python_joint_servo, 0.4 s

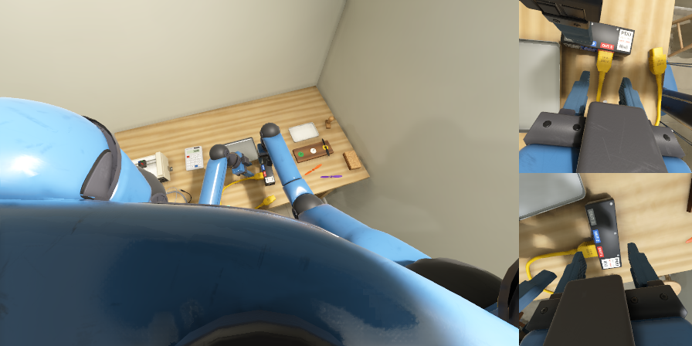R joints -37 25 70 0 -95 9, 484 93 137, 0 0 -100, 48 -88 0, 65. L joints 8 -13 113 26 -90 -68, 400 161 143, 22 -42 -88, -88 -47 0, 47. Torso joints 819. Camera 86 16 920, 37 11 -92, 28 -96 0
right.servo_j([-0.652, 0.442, 1.214, 0.002, -1.655, 0.156])
right.gripper.move(0.065)
left.servo_j([0.140, -0.230, 1.975, 0.461, -1.562, -1.183])
left.gripper.move(0.047)
torso.move(0.819)

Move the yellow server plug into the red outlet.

finish()
